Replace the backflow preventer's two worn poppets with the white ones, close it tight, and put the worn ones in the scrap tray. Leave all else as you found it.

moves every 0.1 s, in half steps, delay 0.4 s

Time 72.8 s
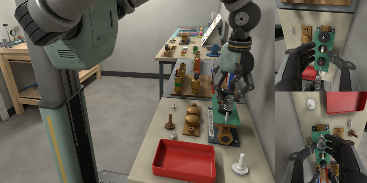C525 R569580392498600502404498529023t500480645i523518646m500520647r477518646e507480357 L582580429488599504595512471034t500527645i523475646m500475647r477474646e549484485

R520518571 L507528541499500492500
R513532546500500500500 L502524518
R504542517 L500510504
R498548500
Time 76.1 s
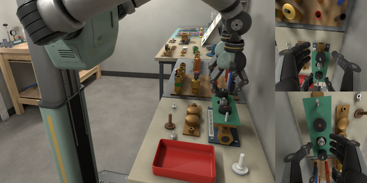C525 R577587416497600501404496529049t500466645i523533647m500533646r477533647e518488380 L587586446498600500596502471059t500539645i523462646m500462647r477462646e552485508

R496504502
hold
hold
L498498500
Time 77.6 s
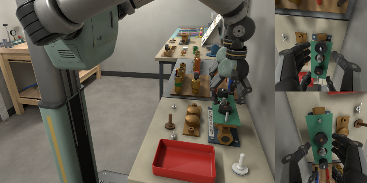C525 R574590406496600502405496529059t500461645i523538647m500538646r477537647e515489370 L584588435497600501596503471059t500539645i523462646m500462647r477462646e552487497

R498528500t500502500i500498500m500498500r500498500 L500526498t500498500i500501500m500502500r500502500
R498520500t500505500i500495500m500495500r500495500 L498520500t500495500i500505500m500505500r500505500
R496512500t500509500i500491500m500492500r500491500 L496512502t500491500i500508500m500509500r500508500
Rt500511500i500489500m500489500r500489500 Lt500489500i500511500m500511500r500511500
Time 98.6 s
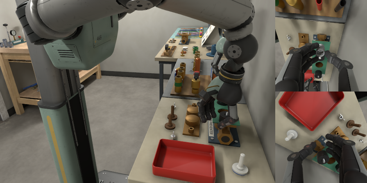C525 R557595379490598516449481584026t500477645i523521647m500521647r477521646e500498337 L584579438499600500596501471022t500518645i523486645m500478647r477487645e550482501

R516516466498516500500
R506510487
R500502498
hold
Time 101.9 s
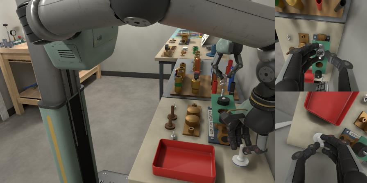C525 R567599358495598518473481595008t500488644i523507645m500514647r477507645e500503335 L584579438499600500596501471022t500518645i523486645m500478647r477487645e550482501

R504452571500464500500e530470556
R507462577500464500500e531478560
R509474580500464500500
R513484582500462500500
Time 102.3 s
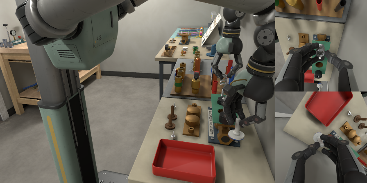C525 R566583367491598516449481584008t500488644i523507645m500513647r477507645e501491340 L584579438499600500596501471022t500518645i523486645m500478647r477487645e550482501

R515498582500464500500
R517510580500464500500
R518526575502464498500
R519540565502464498500
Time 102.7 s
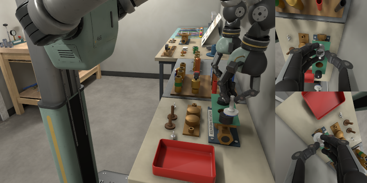C525 R567575383487598513428481567008t500488644i523507645m500513647r477507645e506485352 L584579438499600500596501471022t500518645i523487645m500478647r477487645e550482501

R513544540500472498500
R508540519500480498500
R502522504500488500500
R498506500500496500500
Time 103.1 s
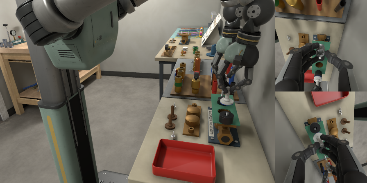C525 R572577401484598509412481544008t500488644i523507645m500513647r477507645e514486368 L584579438499600500596501471022t500518645i523487645m500478647r477487645e550482501

R496498500
hold
hold
hold
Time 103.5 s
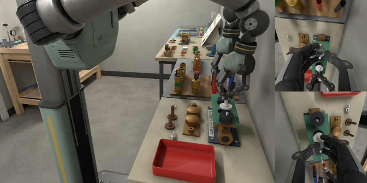C525 R574586406482598507406481529008t500488644i523507645m500513647r477507645e518491376 L584579438499600500596501471022t500518645i523487645m500478647r477487645e550482501

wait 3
R498512500500500504500
R500528500499500508500
R500536500499500506500
R498536500
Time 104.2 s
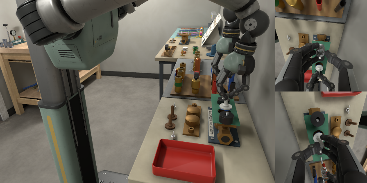C525 R574586406483598507406482529008t500488644i523507645m500513647r477507645e518491376 L584579438499600500596501471022t500518645i523487645m500478647r477487645e550482501

R496534498
R496530500
R496520500
R496512500500500500500t500504499m500493498
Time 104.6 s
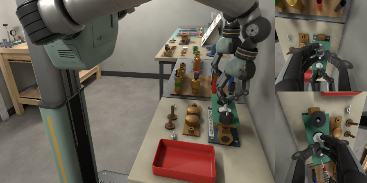C525 R575591406479598506407478529008t500488644i523507645m500513647r477507645e520495380 L584579438499600500596501471022t500518645i523487645m500478647r477487645e550482501

R496506500t500501499m500498499
Rt500499500m500501500
R496500500i500501500r500501500
Rt500499500i500502500m500501500r500502500
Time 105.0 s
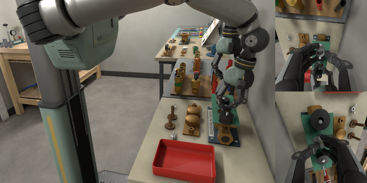C525 R575598406479598506407478529008t500488644i523507645m500513647r477507645e521499380 L584579438499600500596501471022t500518645i523487645m500478647r477487645e550482501

Rt500499500m500501500
Rt500497500i500504500m500503500r500504500
Rt500493500i500509501m500506500r500509501
Rt500492500i500511501m500506499r500511501
hold
Ri500506501r500506501
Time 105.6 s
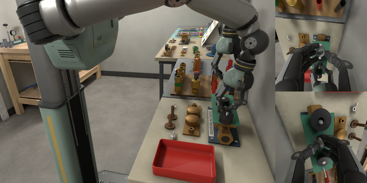C525 R575599406479597506407478529011t500486644i523508645m500515647r477508645e521500380 L584579438499600500596501471022t500518645i523487645m500478647r477487645e550482501

Rt500496501
R496498498t500496501
Rt500496501
Rt500496501i500501500
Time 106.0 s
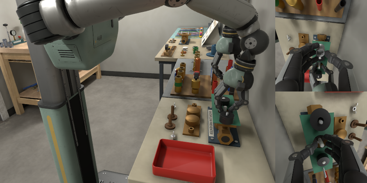C525 R575599406479597506407478529022t500480644i523518646m500521647r477518646e521500380 L584579438499600500596501471022t500518645i523487645m500478647r477487645e550482501

Rt500495501m500499500
hold
hold
R498478500
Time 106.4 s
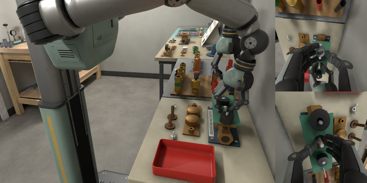C525 R574599406479597506407478529025t500479644i523520646m500522646r477520646e521500380 L584579438499600500596501471022t500518645i523487645m500478647r477487645e550482501

R498454498t500495501
R493438489498500496500t500499500
R485432476499500492500t500499500i500503500m500503500r500503500 L494498497
R476438447497500490500t500496500i500506500m500506500r500507500 L489498477
R471450424497500490500t500493500i500509500m500510500r500510500e460452427 L483500452
R466468409497500490500t500490500i500511500m500511500r500511500 L478500427
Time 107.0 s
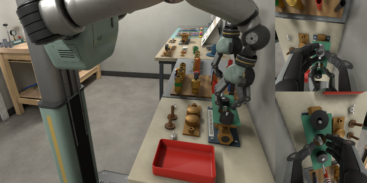C525 R575594406479598506407478529028t500475645i523521647m500521646r477520646e520497380 L585579438499600500596501471022t500518645i523487645m500478647r477487645e550482501

R465486405497500488500t500488500i500512500m500512500r500512500 L472500412502500502500
R466502409497500488500m500509500r500509500 L469500406
R469514418497500490500i500506500 L469504406
R478524443497500492500 L473514420
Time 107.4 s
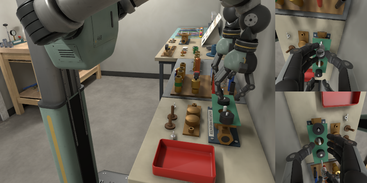C525 R571581396486599504405486529035t500472645i523526647m500525646r477526646e513485366 L583579433499600500596501471022t500518645i523487645m500478647r477487645e550482497

R487526470499500494500 L481526441500500502500
R493518489 L489538471
L497546494
L500548504
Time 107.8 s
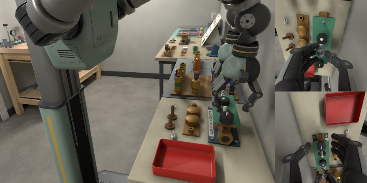C525 R564581376495600503405495529057t500462645i523537647m500537646r477537647e502482347 L576580413497600501596503471022t500518645i523487645m500478647r477487645e547486478

L497548506
L498540504
L498528502t500496499m500508498
L498514502t500499500m500503499
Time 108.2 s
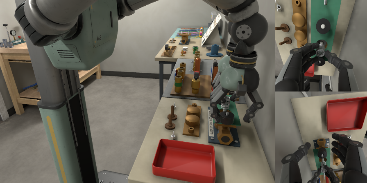C525 R563585371498600502404497529059t500461645i523538647m500538646r477538646e500484343 L574588404496600502596504471022t500518645i523487645m500478647r477487645e546492469

L498506504t500501500m500499500
Li500499500r500499500
Lt500501500i500498500m500499500r500498500
Lt500501500m500499500
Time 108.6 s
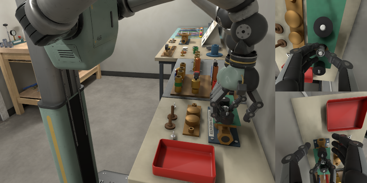C525 R563585371498600502404497529059t500461645i523538647m500538646r477538646e500484343 L574597404496600501596504471022t500518645i523487645m500478647r477487645e547498469

Lt500503500i500496500m500497500r500496500
Lt500508500i500491501m500494500r500491501
Lt500513500i500489501m500492500r500488501
Lt500514500i500490501m500494500
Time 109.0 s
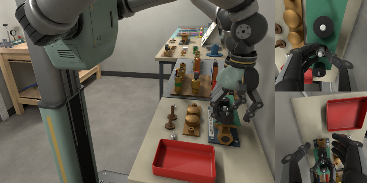C525 R563585371498600502404497529059t500461645i523538647m500538646r477538646e500484343 L574598404496600501596504471025t500520645i523486645m500476647r477486645e547498469

Lt500515500m500498499
R502500504 Lt500514500r500497500
Lt500510500i500498500m500502500
R500498504 Lm500502500
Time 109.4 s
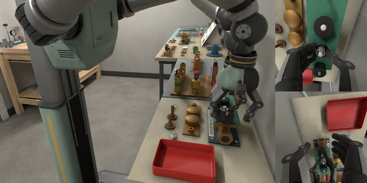C525 R563585371498600502404497529059t500461645i523538647m500538646r477538646e500484343 L573598404496600501596504471034t500523644i523477646m500470647r477477646e547498469

Lt500504501
Lt500501501
Lt500499501m500501500
Lt500498501
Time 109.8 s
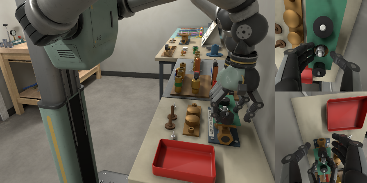C525 R563585372498600502404497529059t500461645i523538647m500538646r477538646e500484343 L574598404496600501596504471047t500535644i523473646m500470646r477473646e547498469

Lt500497501
Lt500496501
Lt500495501
L496498504t500495501
L496480504t500494500
R499498506 L497458506t500495500
R505502523 L506450531t500498499e501464526
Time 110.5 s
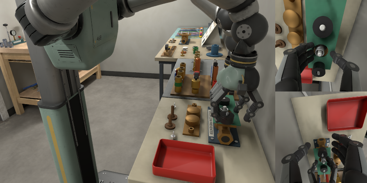C525 R563585372498600502404497529059t500461645i523538647m500538646r477538646e500484344 L574598404497600501596503471045t500534645i523472646m500472646r477472646e548498469

R511506546 L515452564t500500499
R520510569500500502500 L524464589
R527510582e545512564 L527474600498500500500
R522510571500500502500 L528480602
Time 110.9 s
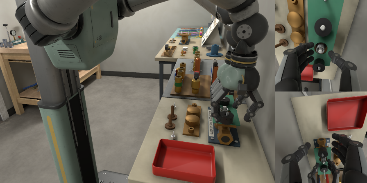C525 R564585372498600502404497529059t500461645i523538647m500538646r477538646e500484344 L574592405497600501596504471039t500529646i523472646m500472646r477472646e547496470

R512506552 L526482602500500498500
R505502527 L525484598
L523486595e498484572
L525488596
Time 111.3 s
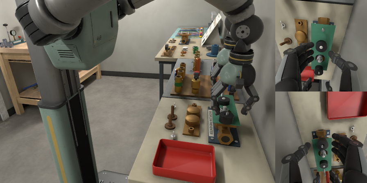C525 R569588387497600502404496529059t500461645i523538647m500538646r477538646e507486353 L580585424497600500596503471040t500529645i523472646m500472646r477472646e550488486

L526488592500500500500
L520490575
L514492556
L505496529
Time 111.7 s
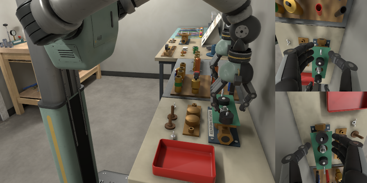C525 R570588392496600502405496530059t500461645i523538647m500538646r477538646e510487358 L587582446498600500596502471040t500529645i523472646m500472646r477472646e551484505

L499498508500500498500
hold
hold
hold
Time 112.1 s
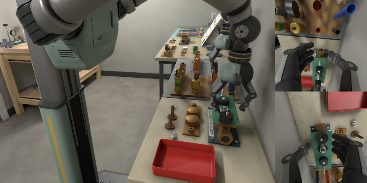C525 R570588392496600502405496530059t500461645i523538647m500538646r477538646e510487358 L591581461498600500596502471040t500529645i523472646m500472646r477472646e550482518

L498498500
R496498500
R496498498
hold
hold
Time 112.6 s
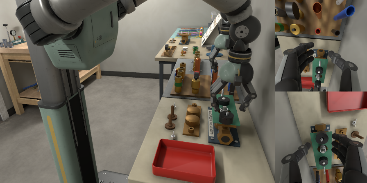C525 R570588392496600502405496530059t500461645i523538647m500538646r477538646e510487358 L591581461499600500596501471040t500529645i523472646m500472646r477472646e549482519

hold
R494512497
R494526497
R494530497
R496526498t500502500i500498500m500498500r500498500
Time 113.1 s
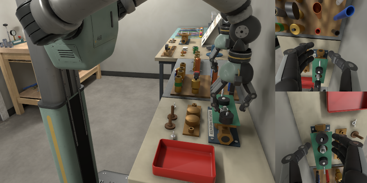C525 R570588391496600502405496530059t500461645i523538647m500538646r477538646e510487358 L591581461499600500596501471040t500529645i523472646m500472646r477472646e549482519

R496520500t500505500i500495500m500495500r500495500
R496514500t500509500i500491500m500491500r500491500
Rt500511500i500489500m500489500r500489500
R498500500t500512500i500488500m500488500r500488500
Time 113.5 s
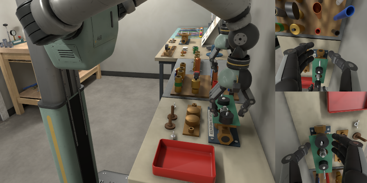C525 R569594391496600502405496530059t500461645i523538647m500538646r477538646e511490357 L591581461499600500596501471040t500529645i523472646m500472646r477472646e550482519

Rt500504499i500498500m500498500r500498500
Rt500506498i500499499m500498499r500499499
Rt500508497i500499499m500495498r500499499
Rr500498499
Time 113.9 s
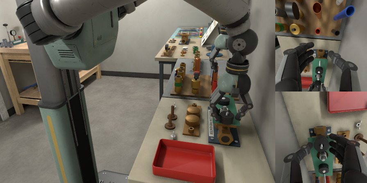C525 R569597391496600502405496530043t500469645i523529647m500529647r477529647e512492357 L591581461499600500596501471040t500529645i523472646m500472646r477472646e550482519

Ri500497500m500492499r500497500
Rt500506499
R496494500m500491498
R496480500t500506499i500499500m500490498
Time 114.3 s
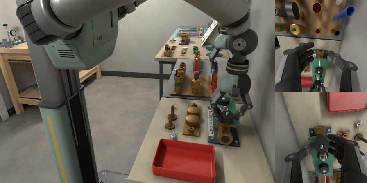C525 R569597391496600502405496530040t500472644i523526646m500530647r477525646e512492357 L591581461499600500596501471040t500529645i523472646m500472646r477472646e549482519

R498462500t500507499i500499500r500499500
R498448502
R497446506
R505448527502500502500
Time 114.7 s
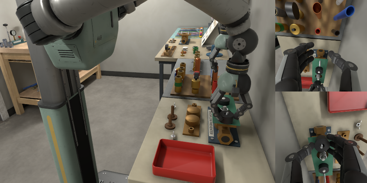C525 R569596391496600502405496530039t500473644i523523646m500530647r477523646e511492357 L591581461499600500596501471040t500529645i523472646m500472646r477472646e549482519

R514458550
R519486561500500502500i500499500m500489498r500499500
R519510561500500502500
R511524542
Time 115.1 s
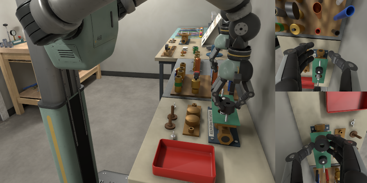C525 R569585392496600502405496530039t500473645i523523646m500530647r477522646e510486357 L591581461499600500596501471040t500529645i523472646m500472646r477472646e549482519

R504524521502500500500
R498516504
hold
hold
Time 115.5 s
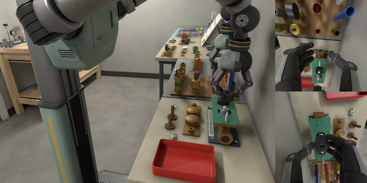C525 R574584405494600503405494529039t500473645i523522646m500530647r477522646e514486367 L591581461499600500596501471040t500529645i523472646m500472646r477472646e550482519

R498498500
hold
L498498500
hold
